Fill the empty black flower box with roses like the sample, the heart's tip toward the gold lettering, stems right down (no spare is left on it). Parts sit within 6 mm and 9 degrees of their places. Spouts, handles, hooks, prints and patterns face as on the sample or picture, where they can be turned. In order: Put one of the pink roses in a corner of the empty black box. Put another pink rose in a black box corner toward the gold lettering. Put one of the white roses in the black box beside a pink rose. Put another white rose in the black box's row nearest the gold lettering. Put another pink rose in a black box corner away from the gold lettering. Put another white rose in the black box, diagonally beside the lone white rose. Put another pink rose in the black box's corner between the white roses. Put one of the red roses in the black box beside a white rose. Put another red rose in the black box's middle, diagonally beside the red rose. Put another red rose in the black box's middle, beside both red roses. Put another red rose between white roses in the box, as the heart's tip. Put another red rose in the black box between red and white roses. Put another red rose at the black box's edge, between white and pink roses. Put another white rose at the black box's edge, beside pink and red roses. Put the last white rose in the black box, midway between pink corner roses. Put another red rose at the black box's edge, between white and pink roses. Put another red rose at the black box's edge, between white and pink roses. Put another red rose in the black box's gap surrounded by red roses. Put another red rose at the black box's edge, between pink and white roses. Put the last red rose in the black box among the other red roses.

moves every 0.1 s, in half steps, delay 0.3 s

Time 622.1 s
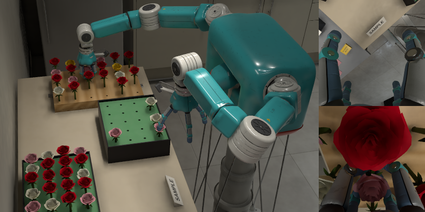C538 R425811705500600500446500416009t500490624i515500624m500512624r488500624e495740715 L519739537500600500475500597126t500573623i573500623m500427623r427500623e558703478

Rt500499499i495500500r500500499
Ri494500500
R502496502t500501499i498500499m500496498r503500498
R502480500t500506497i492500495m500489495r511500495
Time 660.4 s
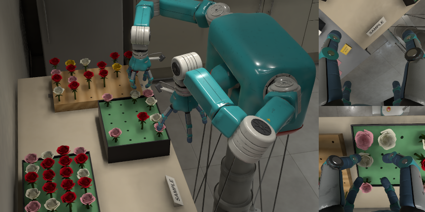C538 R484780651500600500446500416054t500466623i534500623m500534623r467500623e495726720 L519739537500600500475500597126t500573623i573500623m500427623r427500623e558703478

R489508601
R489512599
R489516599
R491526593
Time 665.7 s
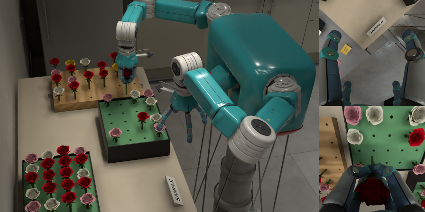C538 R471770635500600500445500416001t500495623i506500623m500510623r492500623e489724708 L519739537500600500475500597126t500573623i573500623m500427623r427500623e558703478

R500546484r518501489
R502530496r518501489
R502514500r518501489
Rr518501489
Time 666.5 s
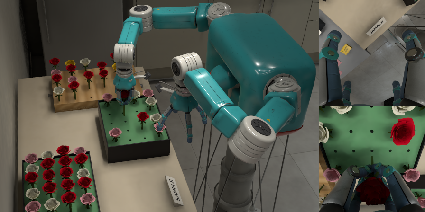C538 R470783622500600500445500416001t500495623i506500623m500510623r492500623e485731693 L519739537500600500475500597126t500573623i573500623m500427623r427500623e558703478

R506516501m499482489r518501490
R506524501r517501490
R504524502m499482489r518501489
R504522502m499482489r518501489
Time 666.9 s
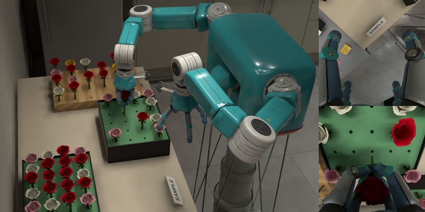C538 R471785622500600500445500416001t500495623i506500623m500510623r492500623e485731693 L519739537500600500475500597126t500573623i573500623m500427623r427500623e558703478

R504520500m499482489r518501489
R502518500m499483489r517501490
R502516500m499482489r517501489
R502522502m499482489r517501489
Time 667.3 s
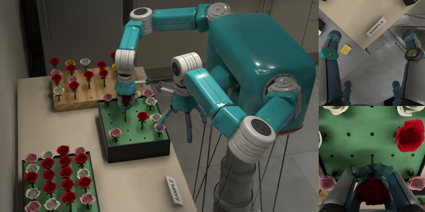C538 R471791623500600500445500416001t500495623i506500624m500510623r493500624e486734694 L519739537500600500475500597126t500573623i573500623m500427623r427500623e558703478

R502530502m499483489r517501489
R502534502m499483489r517501490
R504534502m499483489r517501490
R504530502m499483490r517501490
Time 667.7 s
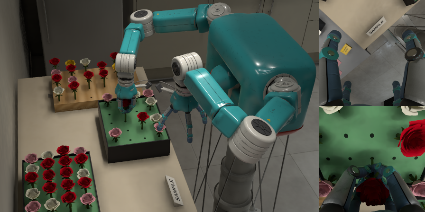C538 R471795622500600500445500416001t500495623i506500624m500510623r493500623e486737693 L519739537500600500475500597126t500573623i573500623m500427623r427500623e558703478

R502526502m499483490r517501490
R502516502m499483490r517501490
Rm499483490r517501491
Rm499483490r517501491
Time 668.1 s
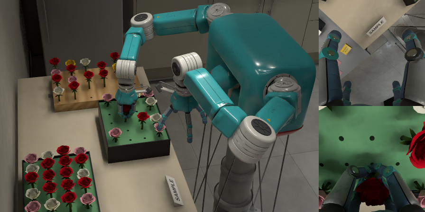C538 R472801622500600500445500416001t500495623i506500624m500510622r493500623e487740693 L519739537500600500475500597126t500573623i573500623m500427623r427500623e558703478

Rm499483490r517501491
Rt500509495i485500491m499487493r513501493
R502502500t500503499i495500498m500495498r505500498
R502498500t500499500i501500500m500501500r499500500
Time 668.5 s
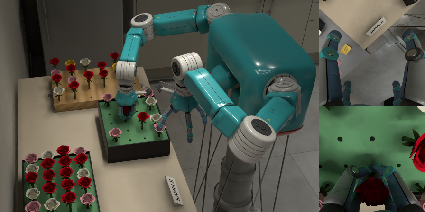C538 R472802622500600500446500416001t500496622i506500623m500510623r492500624e487741693 L519739537500600500475500597126t500573623i573500623m500427623r427500623e558703478

R502494502t500498500i502500500m500502500r498500500
R502492502t500496499i504500499m500503499r497500499
R502488500t500495499i505500499m500504499r496500499
R502486500t500487500i513500499m500513499r488500499
R502486500t500480501i520500500m500520501r481500500
R502486500t500478501i522500500m500521501r479500500
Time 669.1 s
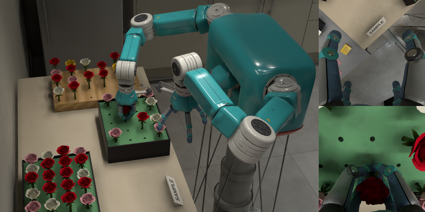C538 R472802623500600500446500416006t500493623i508500624m500513623r490500624e487741693 L519740537500600500475500597126t500573623i573500623m500427623r427500623e558703478

R500486500m500513500
R500484502m500505500
R502482502
R502482500
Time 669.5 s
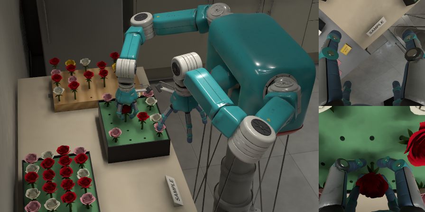C538 R472799622500600500445500416041t500474623i524500623m500529623r475500623e487740693 L519739537500600500475500597126t500573623i573500623m500427623r427500623e558703478

R502480500
R502478500
R502474500
R500468502
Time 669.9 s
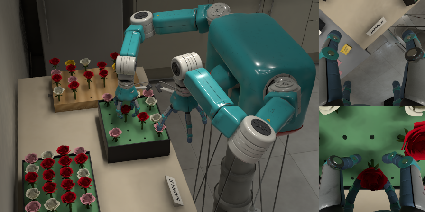C538 R472796623500600500446500416054t500466623i533500623m500534623r466500623e486738693 L519739537500600500475500597126t500573623i573500623m500427623r427500623e558703478

R500454504
R497444510
R479448534e500462526
R461462560
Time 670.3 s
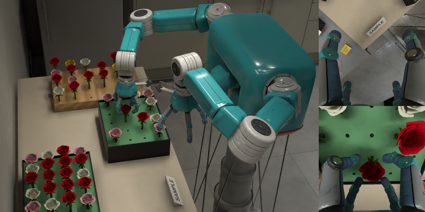C538 R472791623500600500445500416054t500466623i534500623m500534623r466500623e486735694 L519739537500600500475500597126t500573623i573500623m500427623r427500623e558703478

R451476579
R446488587
R444494588
R444496588
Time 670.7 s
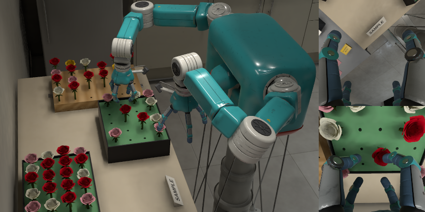C538 R467780630500600500445500416054t500466623i534500623m500534623r466500623e486728700 L519739537500600500475500597126t500573623i573500623m500427623r427500623e558703478

R444500590
R444502588
R446504587
R444506588
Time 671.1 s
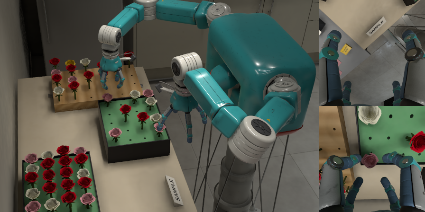C538 R454779649500600500445500416054t500466623i534500623m500534623r466500623e491726712 L519739537500600500475500597126t500573623i573500623m500427623r427500623e558703478

R444510588
R446516585
R449526581e504504504
R454538571
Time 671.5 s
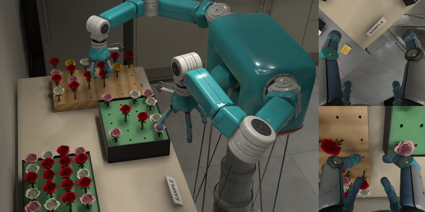C538 R442781669501600500445500416054t500466623i534500623m500534623r466500623e494726719 L519739537500600500475500597126t500573623i573500623m500427623r427500623e558703478

R470550545
R488560519
R497548506
R502530502
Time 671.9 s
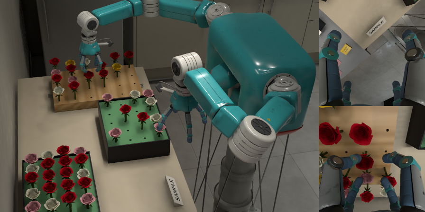C538 R430787686501600500445500416054t500466623i534500623m500534623r466500623e494727719 L519739537500600500475500597126t500573623i573500623m500427623r427500623e558703478

R502512500500500502500
R502502500
hold
hold
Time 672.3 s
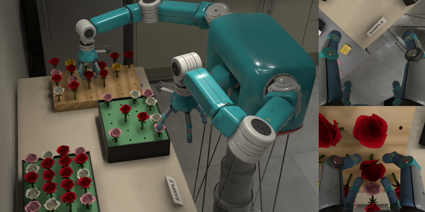C538 R428798689501600500446500416054t500466623i534500623m500534623r466500623e494733717 L519740537500600500475500597126t500573623i573500623m500427623r427500623e558703478

R502506500t500505500i496500500m500496500r504500500
R502514500m500495500r505500500
R502518500t500505500i496500500m500495500r505500500
R502516500t500505500i496500500m500495500r505500500
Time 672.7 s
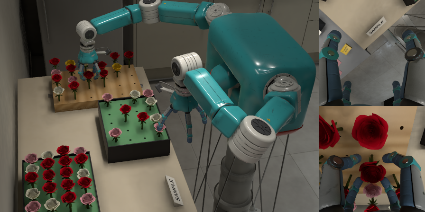C538 R428799689500600500446500416054t500466623i534500623m500534623r466500623e494733717 L519739537500600500475500597126t500573623i573500623m500427623r427500623e558703478

R502512500t500505500i496500500m500495500r505500500
R502510500t500505500i496500500m500495500r505500500
R502510500t500505500i496500500m500495500r505500500
R502508500t500505500i496500500m500495500r505500500
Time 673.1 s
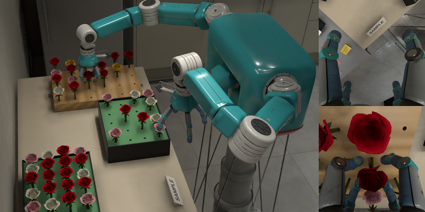C538 R428803689500600500446500416042t500473623i529500623m500528623r472500623e494735716 L519739537500600500475500597126t500573623i573500623m500427623r427500623e558703478

R502506500t500505500i496500500m500495500r505500500
R502504502t500505500i496500500m500495500r505500500
R502502502t500505500i496500500m500495500r505500500
R502502500t500505500i496500500m500495500r505500500
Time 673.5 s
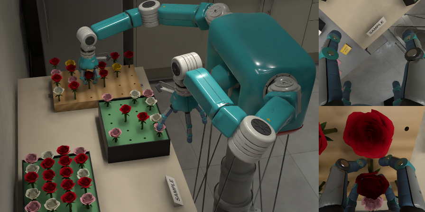C538 R428806689500600500446500416030t500479623i525500623m500523623r477500623e494737716 L519739537500600500475500597126t500573623i573500623m500427623r427500623e558703478

Rt500505500i496500500m500495500r505500500
R500500500t500505500i496500500m500495500r506500500
Rt500505500i496500500m500495500r506500500
R502498500t500505500i496500500m500495500r506500500
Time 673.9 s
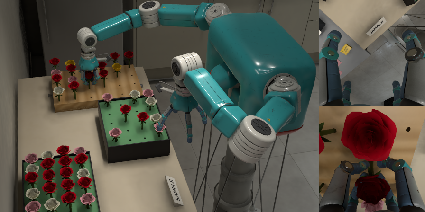C538 R429807689500600500446500416019t500485623i520500623m500517623r483500623e494737716 L519739537500600500475500597126t500573623i573500623m500427623r427500623e558703478

R502498500t500505500i495500501m500494500r506500500
Rt500505500i495500501m500494500r506500500
Rt500505500i495500500m500494500r506500500
R502496500t500500499i493500499m500499499r502500499
